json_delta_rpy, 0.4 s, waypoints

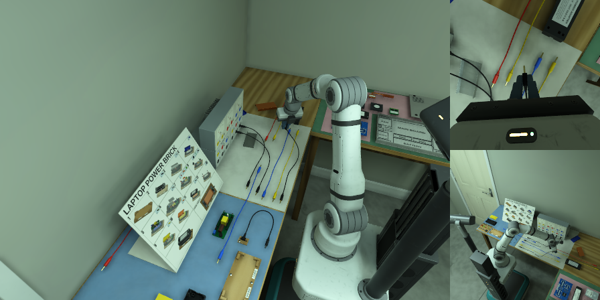R 357 -479 72, 12 -24 -96, -88 -48 1, 10. Base. Camera 225 673 965, 27 -68 -68, -94 -35 -1

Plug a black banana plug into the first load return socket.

{"arm": {"position": {"x": 90.0, "y": 66.1, "z": -0.4}, "rotation": {"roll": -0.9, "pitch": -0.7, "yaw": 32.7}, "grip": 0.00}}
